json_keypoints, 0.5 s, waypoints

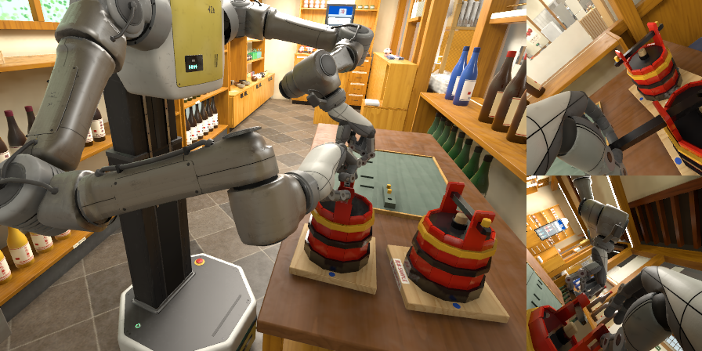R 578 -211 1019, 44 69 -57, -7 66 75, 21, tips 16 32 134, 26 69 136, 7 69 136, -11 43 71. L 557 -20 982, -2 2 -100, -98 -21 2, 0, tips 18 -40 122, 20 -62 123, 7 -49 68, -11 -46 60. Base. Camera 642 -735 1267, -36 83 -43, 91 42 4
{"right": {"points": [525.2, -294.0, 1087.4, 579.5, -224.6, 1003.4, 576.8, -197.7, 1033.7], "thumb": [15.5, 32.2, 134.4], "index": [26.2, 69.2, 135.9], "middle": [7.3, 68.9, 135.7], "ring": [-10.8, 43.3, 71.4]}, "left": {"points": [559.8, -22.7, 1102.0, 547.6, -22.0, 982.2, 567.1, -17.8, 981.9], "thumb": [17.9, -39.6, 121.7], "index": [19.8, -61.7, 123.1], "middle": [6.8, -48.6, 67.6], "ring": [-10.7, -46.3, 60.0]}, "base": [0.0, 0.0, 0.000]}

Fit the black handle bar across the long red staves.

{"right": {"points": [525.0, -293.4, 1087.5, 579.7, -224.6, 1003.3, 576.8, -197.4, 1033.5], "thumb": [15.4, 32.3, 134.4], "index": [26.2, 69.3, 135.9], "ring": [-10.8, 43.3, 71.5]}, "left": {"points": [565.0, -60.5, 1101.1, 552.7, -60.2, 981.3, 572.7, -55.9, 981.0], "thumb": [21.9, -61.6, 110.7], "index": [23.1, -41.3, 110.3], "middle": [6.8, -48.4, 67.8], "ring": [-10.6, -45.1, 61.2]}, "base": [-0.1, 0.3, 0.000]}
